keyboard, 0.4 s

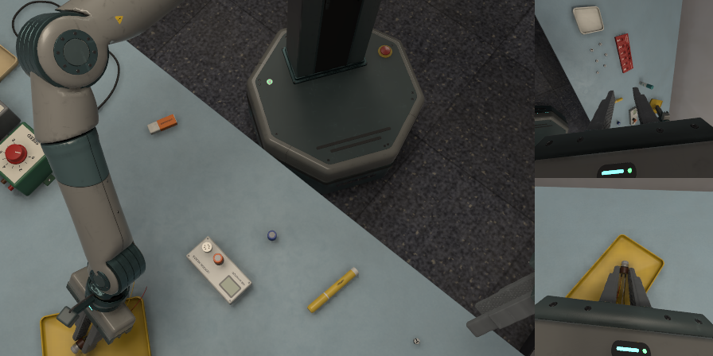R -354 1098 45, -42 82 -40, -65 4 76, 19. L 316 876 69, -54 78 -30, -53 -60 -60, 40. Camera 1122, -1 95 32, 100 1 0

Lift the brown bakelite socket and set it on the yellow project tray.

R> d1 f1 s1 z23
